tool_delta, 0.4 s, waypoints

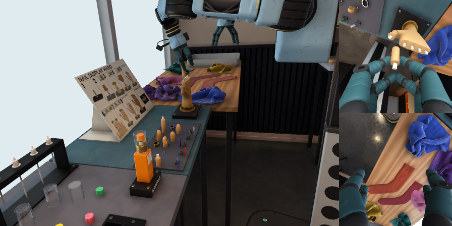R 297 157 1433, 0 100 0, -96 0 -28, 112, tips 19 -66 131, 19 66 131, -19 66 131, -19 -66 131. L 62 197 1060, 35 94 -2, -7 5 100, 10, tips 18 12 130, 19 -14 131, -19 -4 127, -19 5 127. Base. Camera 1275, -3 36 93, 100 7 0

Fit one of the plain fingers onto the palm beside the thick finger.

R500500500 L502522512497500494490t500474485i500542468m500530477r500470478 B500500500
